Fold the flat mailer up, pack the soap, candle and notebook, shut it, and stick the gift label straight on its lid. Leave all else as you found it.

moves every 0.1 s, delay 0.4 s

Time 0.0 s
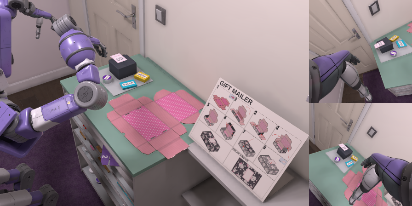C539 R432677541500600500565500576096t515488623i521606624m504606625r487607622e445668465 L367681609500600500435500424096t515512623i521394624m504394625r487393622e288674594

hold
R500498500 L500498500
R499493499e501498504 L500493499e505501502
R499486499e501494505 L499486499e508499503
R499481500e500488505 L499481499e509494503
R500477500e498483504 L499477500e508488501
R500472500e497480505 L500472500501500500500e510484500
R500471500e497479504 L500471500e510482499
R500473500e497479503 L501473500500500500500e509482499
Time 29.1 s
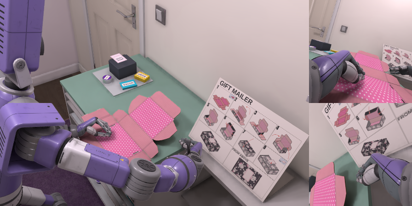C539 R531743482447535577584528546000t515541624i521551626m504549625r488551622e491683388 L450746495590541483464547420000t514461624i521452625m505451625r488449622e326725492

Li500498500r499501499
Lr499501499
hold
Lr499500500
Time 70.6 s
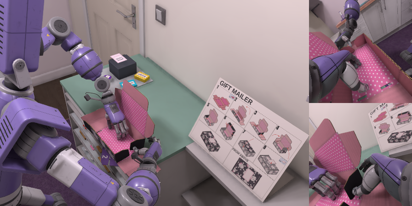C539 R488744480450542575580489559059t515509624i521583626m504583625r488584622e482688369 L456749503497600498438500579064t515490624i521409626m504413624r487408621e399650550

R497500504t500504500i500495500m500495500r500494500
R498500504499500502500t501500500i500494500m500495500r500494500
R498500503i500494500m500495500r500494500
R498500504i500494500m500496500r500494500
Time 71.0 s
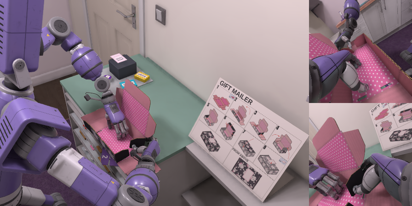C539 R486744481449542575580490560048t515514624i521577626m504576625r488578622e482689369 L456749503497600498438500579064t515490624i521409626m504413624r487408621e399650550

R498501504499500501500i500499500m500496500r500494500
R498501504m500496500r500494500
R499500503499501501500m500496500r500494500
R500500504499501501500m500496500r500494500
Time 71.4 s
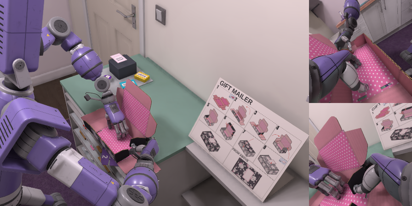C539 R485743482448542575580492560041t515515624i521571626m504570625r488570622e481690369 L456749503497600498438500579064t515490624i521409626m504413624r487408621e399650550

R500500504499500502500m500498500r500494499
R500500505499500502500t501509499i500495499r500500499
R500500505t501517498i500491498m500498499
R500501505499500501500t502522496i500488497m500496498
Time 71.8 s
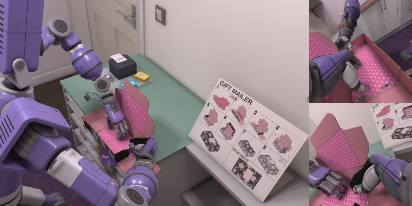C539 R484743483448542574580494559040t515514624i521571626m504566625r488563622e481691369 L456749503497600498438500579064t515490624i521409626m504413624r487408621e399650550

R500501504t501517497i500490497r500498499
R500501504t501513497i500488497m500493498
Ri500489497m500494499
Rt499500501i500493499m500496500r500500501
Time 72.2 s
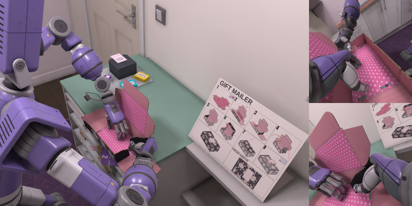C539 R484743485447542574580496559027t515524623i521566625m504564625r488562621e481691370 L456749503497600498438500579064t515490624i521409626m504413624r487408621e399650550

Rt499496502i500497500m500498501
Rt499500500i499495499m500498500
Rt500505498i499494498m500497499r500498499
Rt500508498
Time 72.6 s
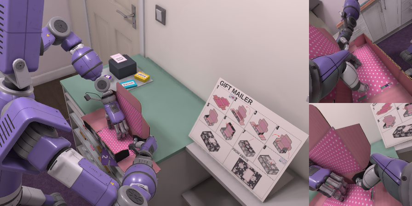C539 R484743486447542574580497559005t516537621i521556623m504557623r488560620e481692371 L456749503497600498438500579064t515490624i521409626m504413624r487408621e399650550

R501501500t500503499i500497499m500499499r500499500
R501501498t500498501i501501500m500501500r500501501
R502501497t500496500i501502500m500502500r500503501
R503501495t500496501i500502500r500503500
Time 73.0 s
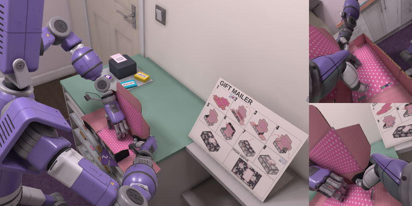C539 R484743486447542574580497559005t515536621i520556623m504556624r488560621e481692371 L456749503497600498438500579064t515490624i521409626m504413624r487408621e399650550

R505500490t500496500i500502500m500502500r500504500
R509500483t500497500i500502500m500502500r500504500
R512499473t500496500i500503500m500504500r500504500
R515496462
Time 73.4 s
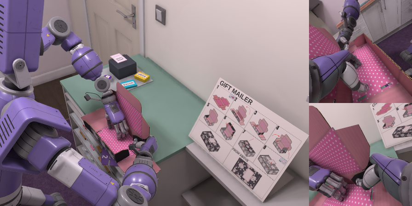C539 R484743485447542574580497560010t515533622i521558624m504558624r488561622e481690370 L456749503497600498438500579064t515490624i521409626m504413624r487408621e399650550

R509496460501499497500t500499500
R500499468504498491500i500499499m500502500r500502500
R490503478505497485500t500499501i500502500m500504500r500503500
R487504483506497482500t500498502i500504501m500504501
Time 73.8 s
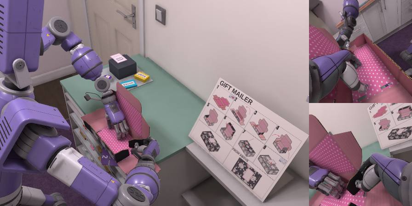C539 R488742474447542574580497559021t515528622i521564624m504563624r487566621e483682365 L456749503497600498438500579064t515490624i521409626m504413624r487408621e399650550

R485505484507496482500m500503501
R485506484507496482500t500498501i500503501
R485506484507496482500
R485505484507497482500
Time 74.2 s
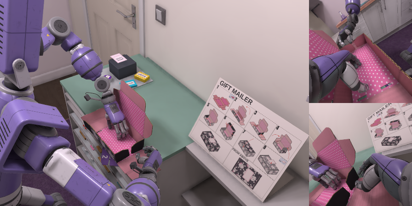C539 R487742463452546575577481561023t515528623i521564624m504566624r487568621e478680357 L456749503497600498438500579064t515490624i521409626m504413624r487408621e399650550

R484506484507497482500e495502495
R484506484506496482500
R485506484506496482500
R485506484507496482500
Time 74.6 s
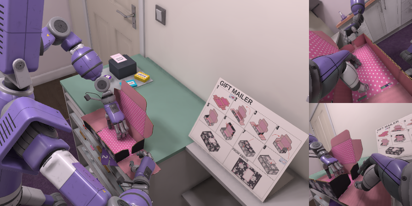C539 R480744455462550578564453561028t515525624i521568625m504568625r487569621e475682354 L456749503497600498438500579064t515490624i521409626m504413624r487408621e399650550

R485506484507496482500
R484507484506496482500
R484507484507497482500
R485507484507497482500
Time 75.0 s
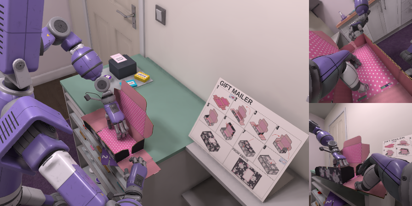C539 R474746449470551581548435559027t515526624i521568625m504568625r487569621e473683352 L456749503497600498438500579064t515490624i521409626m504413624r487408621e399650550

R485506484506496482500
R485506484506496482500
R485508486507496482500
R487510490508497483500
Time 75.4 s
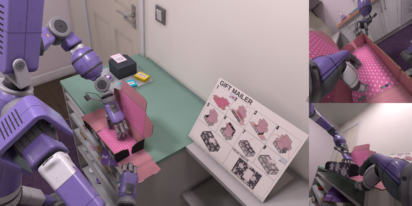C539 R468749442480549585527420553028t515525624i521568625m504568625r487569621e470685351 L456749503497600498438500579064t515490624i521409626m504413624r487408621e399650550

R490516498511499485500
R495524509514501487500e497539526
R499531518516502489500
R501532522516503490500
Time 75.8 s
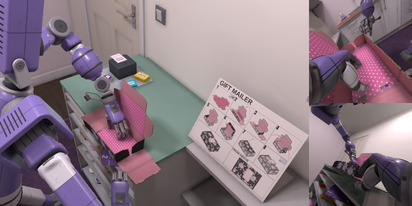C539 R462751436488545588502411546028t515525624i521568625m504568625r487569621e469688351 L456749503497600498438500579064t515490624i521409626m504413624r487408621e399650550

R506528526514502493500
R516518533507501496500
R520509531502501498500
R513504518
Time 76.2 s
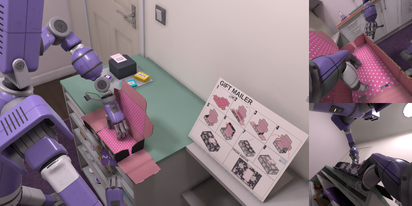C539 R460760440496527596486405527028t515525624i521568625m504568625r487569621e465706364 L456749503497600498438500579064t515490624i521409626m504413624r487408621e399650550

hold
hold
hold
hold
